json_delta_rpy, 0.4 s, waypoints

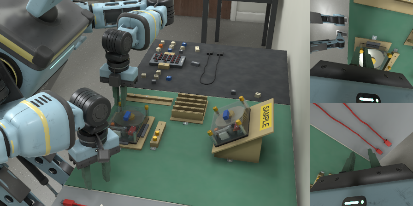R 390 -318 72, 0 0 -100, -65 -76 0, 39. L 327 67 64, 0 0 -100, 100 -7 0, 11. Base. Camera 715 -1060 765, -20 83 -51, 97 23 0

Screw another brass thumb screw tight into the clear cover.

{"right": {"position": {"x": -0.1, "y": 0.0, "z": 0.1}, "rotation": {"roll": 0.0, "pitch": 0.0, "yaw": 0.6}}, "left": {"position": {"x": -0.3, "y": -0.3, "z": 0.8}, "rotation": {"roll": 0.0, "pitch": 0.0, "yaw": 17.8}, "grip": 0.24}, "base": {"forward": 0.8, "left": 0.3, "turn_left": 0.0}}
